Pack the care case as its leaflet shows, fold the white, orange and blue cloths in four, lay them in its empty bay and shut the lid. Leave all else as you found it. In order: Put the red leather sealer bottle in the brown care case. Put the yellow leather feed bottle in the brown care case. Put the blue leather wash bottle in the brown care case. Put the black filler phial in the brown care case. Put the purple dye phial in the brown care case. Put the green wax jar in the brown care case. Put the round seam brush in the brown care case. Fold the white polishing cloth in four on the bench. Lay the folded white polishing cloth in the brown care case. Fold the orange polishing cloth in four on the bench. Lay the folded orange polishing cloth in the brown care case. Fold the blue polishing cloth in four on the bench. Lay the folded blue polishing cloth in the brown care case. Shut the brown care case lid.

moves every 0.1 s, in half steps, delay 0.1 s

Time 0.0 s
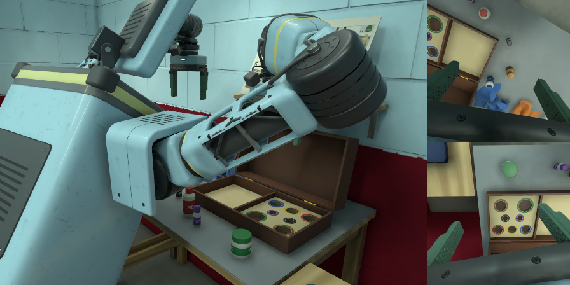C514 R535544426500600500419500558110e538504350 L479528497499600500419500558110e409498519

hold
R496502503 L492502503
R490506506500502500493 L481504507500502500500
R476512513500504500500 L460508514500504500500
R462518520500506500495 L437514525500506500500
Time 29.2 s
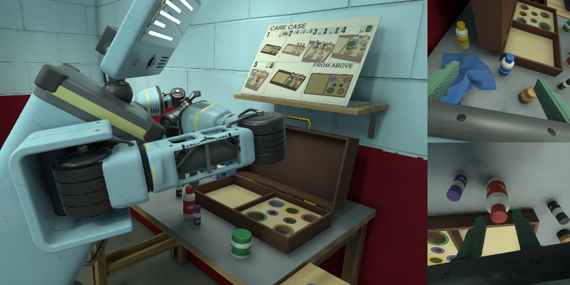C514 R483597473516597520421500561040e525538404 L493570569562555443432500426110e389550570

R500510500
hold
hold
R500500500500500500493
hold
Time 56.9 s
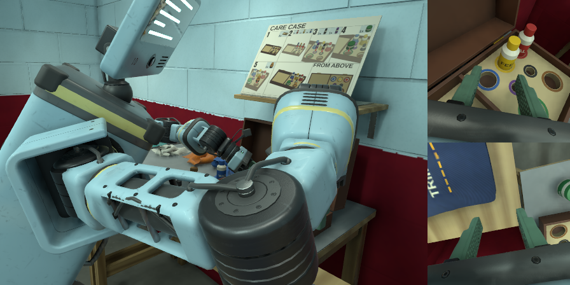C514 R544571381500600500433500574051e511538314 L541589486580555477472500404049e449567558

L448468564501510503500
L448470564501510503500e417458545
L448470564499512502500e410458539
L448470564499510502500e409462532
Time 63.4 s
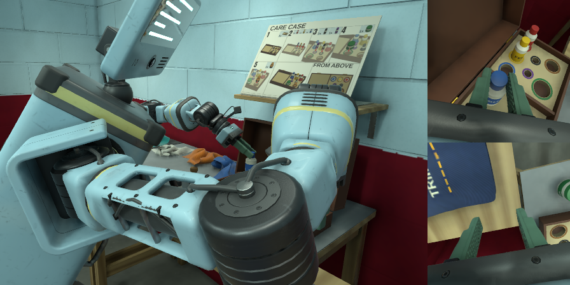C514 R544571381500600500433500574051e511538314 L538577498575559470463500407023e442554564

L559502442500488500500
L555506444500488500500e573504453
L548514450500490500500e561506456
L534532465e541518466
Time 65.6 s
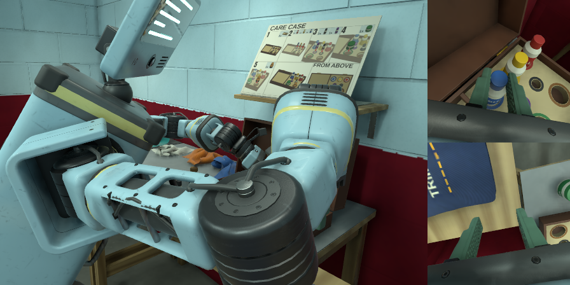C514 R544571381500600500433500574051e511538314 L555591483578559478473500404023e460562552

L500508500
L500516500
L500520500
L500518500
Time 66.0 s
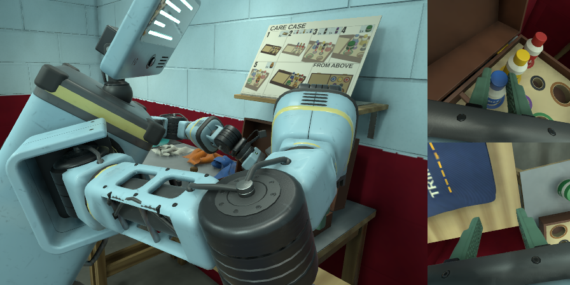C514 R544571381500600500433500574051e511538314 L555594483578559478473500404023e460564552

hold
L500504500
hold
hold
L500504500500500500517
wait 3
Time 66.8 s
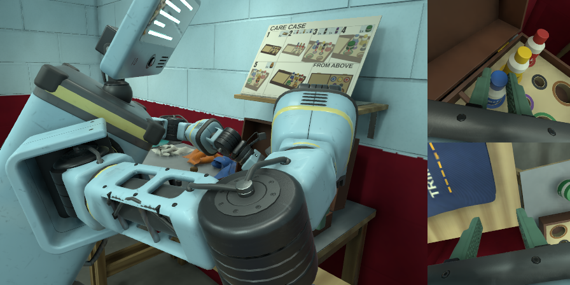C514 R544571381500600500433500574051e511538314 L555595483578558478473500404023e460565552

hold
hold
hold
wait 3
L489494504
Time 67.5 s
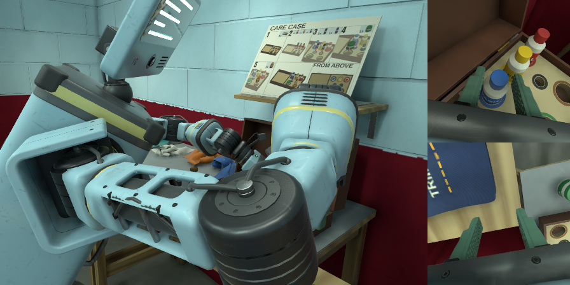C514 R544571381500600500433500574051e511538314 L555595483578559478473500404040e459565552

L477484507
L459470512
L443460517501500503500e465472532
L431464520502502510500e462462533
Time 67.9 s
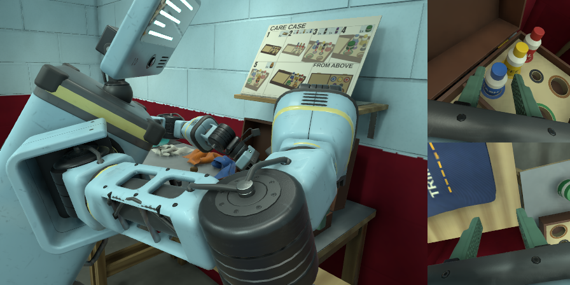C514 R544571381500600500433500574051e511538314 L547589485578559478473500404040e454562556

L426474520506504516500e463458531
L422488520509506524500
L422496520511506528503
L420496519512506530500
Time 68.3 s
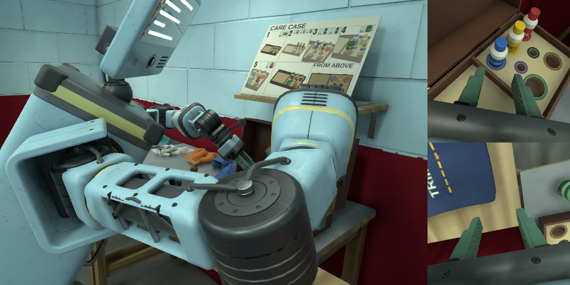C514 R544571381500600500433500574051e511538314 L530586489567571479469501405043e446554562

L422496520511506532500
L421496522511508532500
L418496523512508530500e471468515
L418496523512508530500e472468513
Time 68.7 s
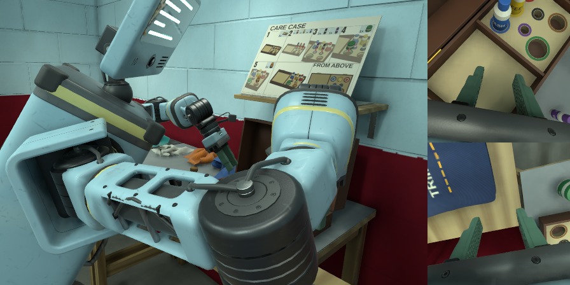C514 R544571381500600500433500574051e511538314 L513585494549586483464502407043e440548565

L419494521511506532500
L421494522511506532500
L418496523512506530503
L418498523510506529500
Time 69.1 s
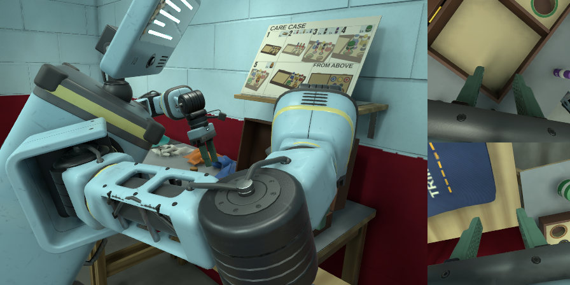C514 R544571381500600500433500574051e511538314 L495583499528595489459501409046e435543567

L416504522510508529500
L416518522512508530500
L420532519513506528500
L433548515511504523500e484506506
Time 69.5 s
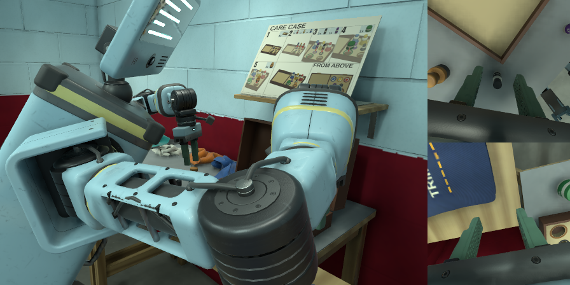C514 R544571381500600500433500574051e511538314 L477587503507600496455500411046e430543569

L453556511508502515500
L475546506505502509500
L492532503
L499518502
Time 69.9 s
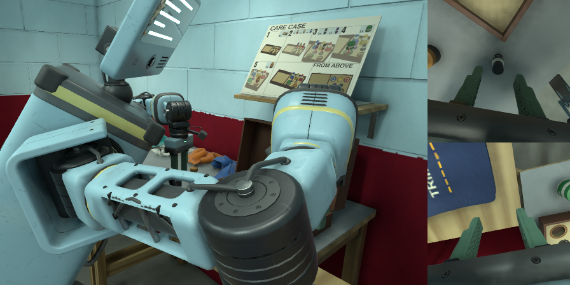C514 R544571381500600500433500574051e511538314 L471596505500600500453500412046e428546569

hold
hold
L501500498
L501502498500500500496
L500518500
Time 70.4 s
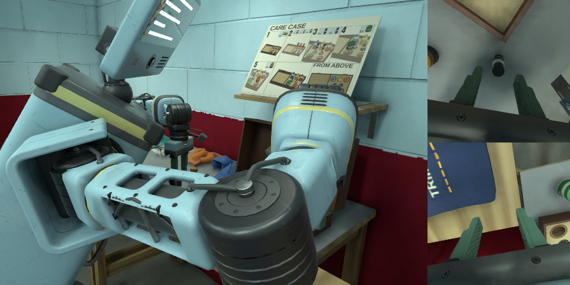C514 R544571381500600500433500574051e511538314 L471597505500600500453500412043e428546569

L500536500500500500496
L498544499
L498542499
L500526500
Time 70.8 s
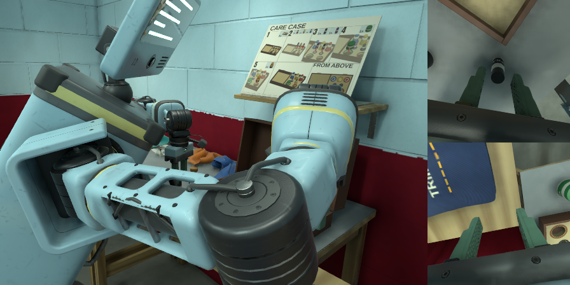C514 R544571381500600500433500574051e511538314 L471605505500600500453500412038e428551569

hold
hold
hold
L500500500500500500495
hold
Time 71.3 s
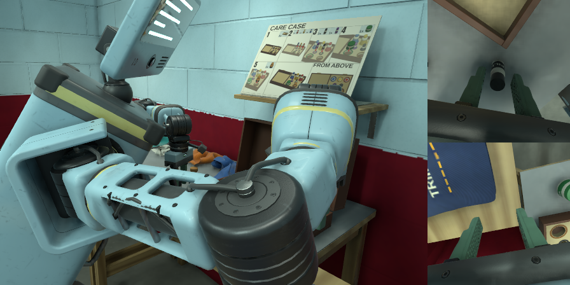C514 R544571381500600500433500574051e511538314 L471607505500600500453500412038e428551569

hold
L498500499500500500495
hold
L499500502500500500495
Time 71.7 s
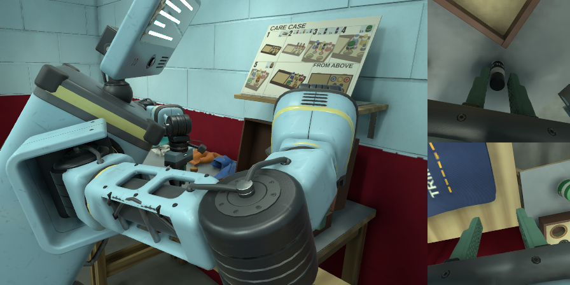C514 R544571381500600500433500574051e511538314 L470607505500600500453500412028e428551569

hold
L500500500500500500495
hold
L500500500500500500495
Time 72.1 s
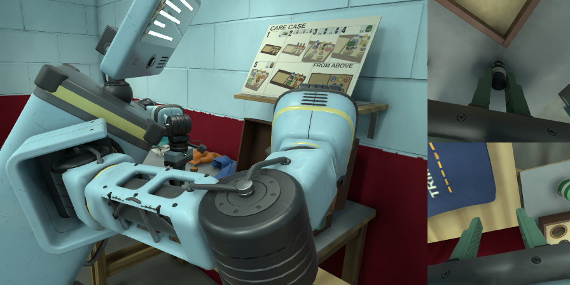C514 R544571381500600500433500574051e511538314 L470607505500600500453500412018e428551569

hold
L500500500500500500495
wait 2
L501488498
L503472499
L504448500
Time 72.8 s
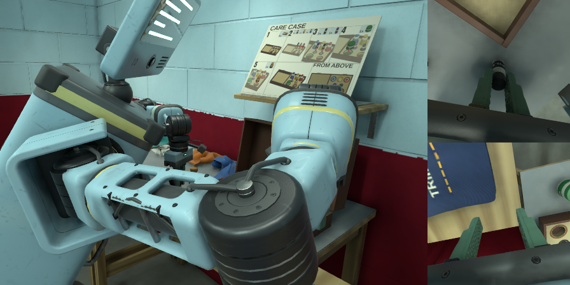C514 R544571381500600500433500574051e511538314 L471605505500600500453500412018e428550569

L508430497e511462496
L512424493
L521432488
L541456475500504500500
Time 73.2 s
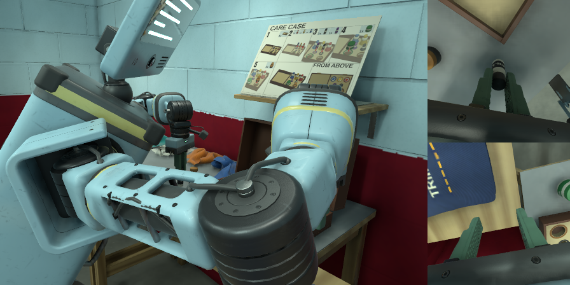C514 R544571381500600500433500574051e511538314 L473591504500600500453500412018e432543568

L561480465500508500500
L572494457500510500500
L574498456500510500500
L574498456498510499500e572494455
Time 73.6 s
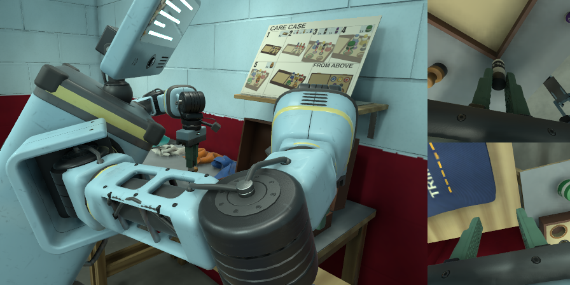C514 R544571381500600500433500574051e511538314 L486586496499600500448500415018e449541561

L574498456499510497500e567490452
L574498456501510498500e563490452
L575498454500510500500
L575498454498510499500
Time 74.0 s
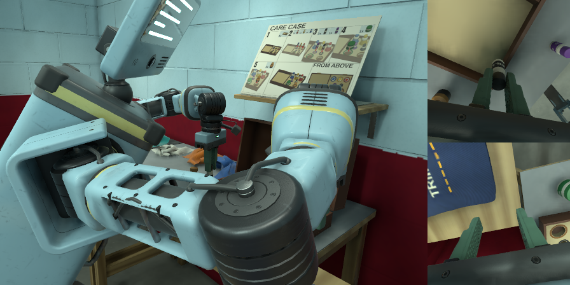C514 R544571381500600500433500574051e511538314 L502586487499600500442500419018e463539550

L574498456499508497500
L574498456501508498500
L575498454500510500500
L574500456500510500500
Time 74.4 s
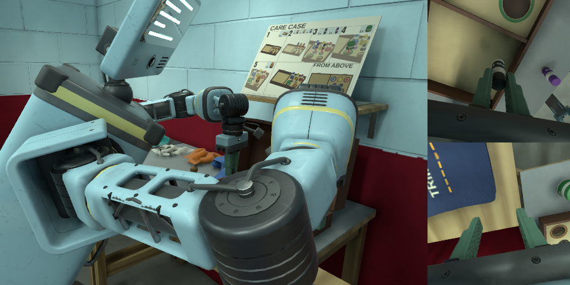C514 R544571381500600500433500574051e511538314 L518585477499600500437500423018e475539537

L574500456501510498500
L574502456
L574504456
L575506454
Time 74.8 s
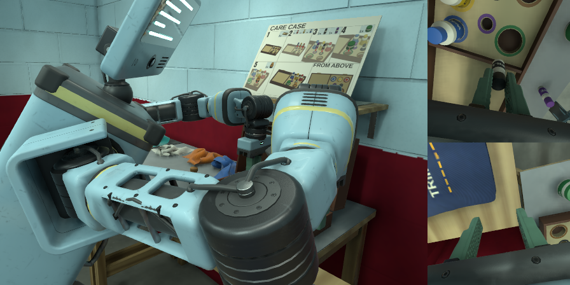C514 R544571381500600500433500574051e511538314 L535586467499600500432500426018e484539521

L574506456
L573508457
L570514460
L553532472
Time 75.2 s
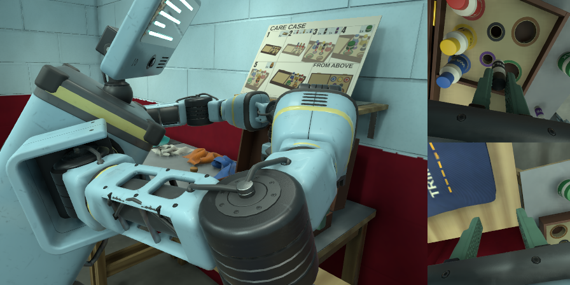C514 R544571381500600500433500574051e511538314 L551587458499600500432500426018e490540501

L535548488
L521546499
L510530502
L502516501
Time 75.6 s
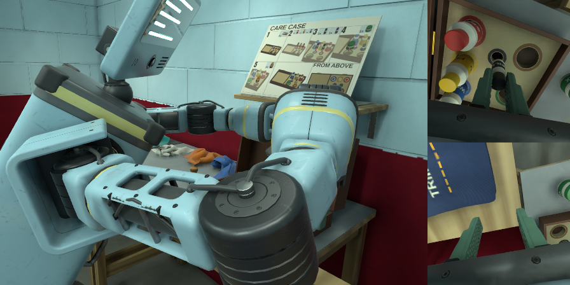C514 R544571381500600500433500574051e511538314 L557596455500600500432500426018e491544494

L500506500
hold
hold
L500500500
L502502501
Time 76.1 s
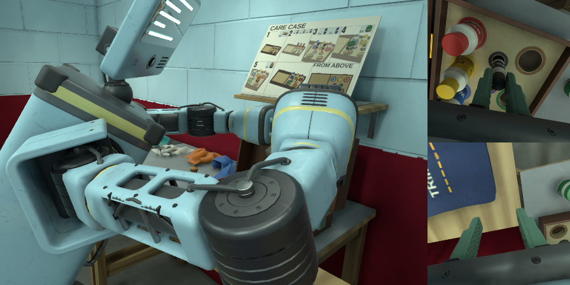C514 R544571381500600500433500574051e511538314 L557597455500600500432500426018e491545494

L504506500
L505510498
L502512496
L500512500
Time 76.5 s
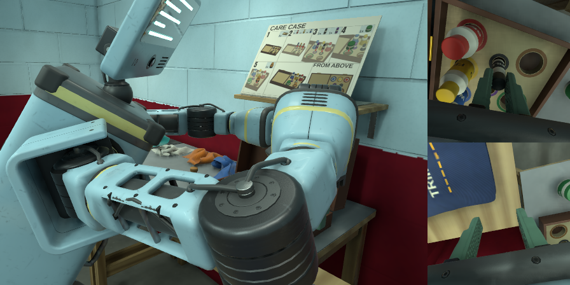C514 R544571381500600500433500574051e511538314 L558599455500600500432500426018e491546493

L499510502
L500506500
hold
hold
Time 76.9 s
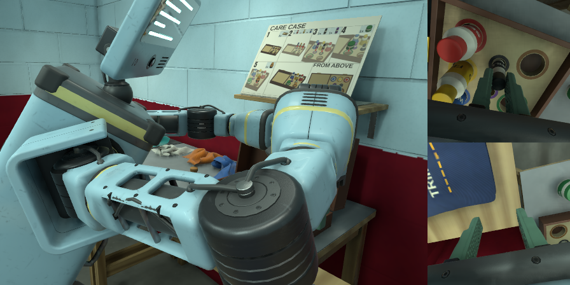C514 R544571381500600500433500574051e511538314 L558601455500600500432500426018e491547493

L500500500
hold
L500502500
L500508500
L500514500
L500518500
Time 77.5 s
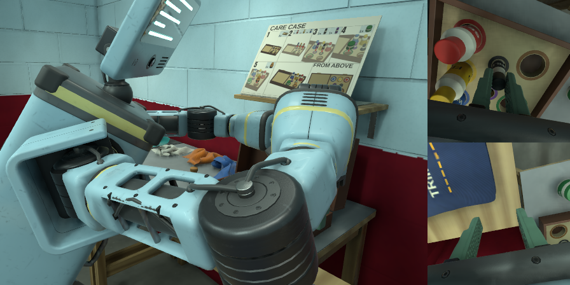C514 R544571381500600500433500574051e511538314 L558602455500600500432500426018e491548493

L500518500
hold
hold
L500504500500500500512
hold
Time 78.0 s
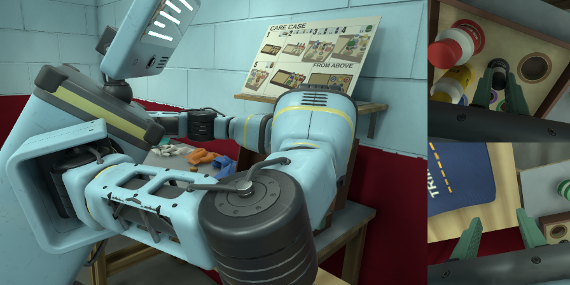C514 R544571381500600500433500574051e511538314 L558604455500600500432500426018e491549493

hold
hold
hold
hold
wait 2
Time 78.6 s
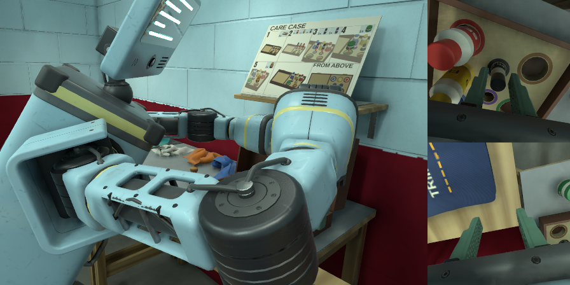C514 R544571381500600500433500574051e511538314 L558605455500600500432500426030e491549493

R494502508 L500488500
R487504518 L500472500
R476506533 L499444502
R465508545500500500497 L498424504
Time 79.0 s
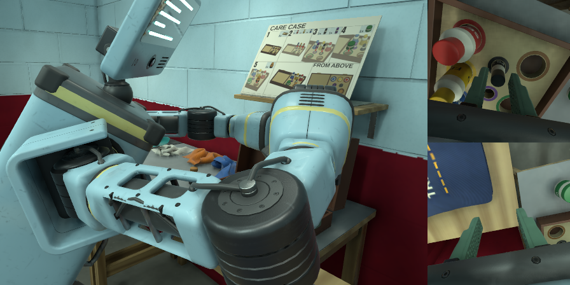C514 R541572385500600500433500574051e512538316 L558599455500600500432500426030e491546493

R459508554 L489426510
R458510555 L475440524500498500503
R459512558e523486535 L457464544500494500500
R457512557 L441486558499492502500
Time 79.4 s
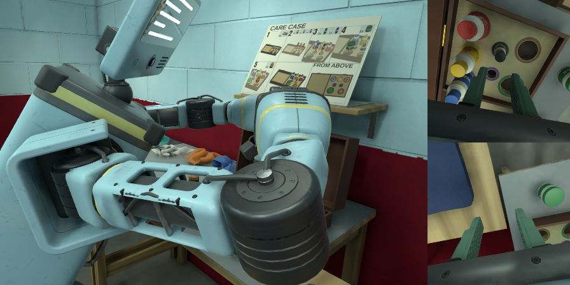C514 R533574396500600500433500574048e517536322 L553586460501600500434501425033e489539503

R457510557 L435496567499492502500
R457510557 L433496566500492500504
R458510555 L434496564500492500500
R458510555499500502497 L433498566499492502503
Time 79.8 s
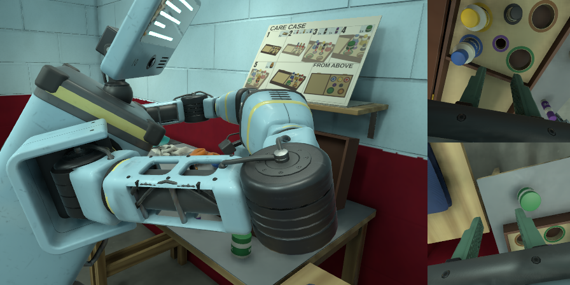C514 R523576408501600500433500574048e523535332 L539585474501600500439501421037e482539526

R458510555 L433498566499492502500e452496581
R459510558 L433498566499492502500
R457512557 L432496567499492502500
R458512555e517488561 L432498567499492502504
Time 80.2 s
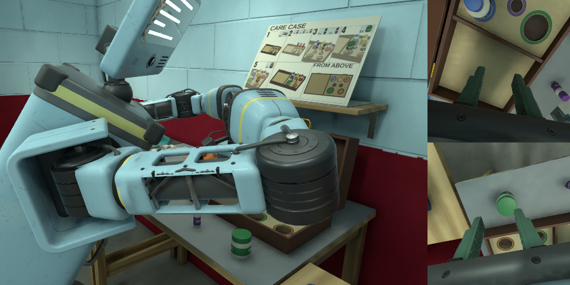C514 R514579421500600499433501574045e528533345 L524584488500600500443500418040e470539543

R460512556 L433496566500492500500
R462512557 L434496564502492501500
R463514560 L433496566501492503500
R464516561 L433496566499492502505
